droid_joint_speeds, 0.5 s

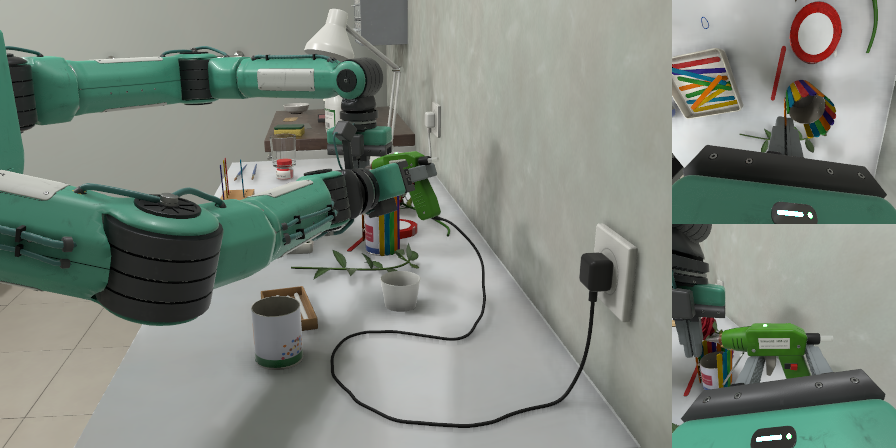R joints 76 4 -92 75 157 25 80, 735 241 184, 68 73 -3, 69 -62 37, 55. L joints 87 55 -87 85 89 -90 -78, 650 392 119, 0 -1 -100, 95 -32 0, 1. Torso joints 527. Base. Camera 636 -801 438, -3 95 -30, 100 2 -4

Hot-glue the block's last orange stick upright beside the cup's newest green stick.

[0.00, 0.00, 0.00, 0.00, 0.00, 0.00, 0.00, 0.50, -0.02, -0.01, 0.00, -0.03, -0.02, 0.01, -0.17, 1.00, -0.001, 0.000, 0.000, 0.000]
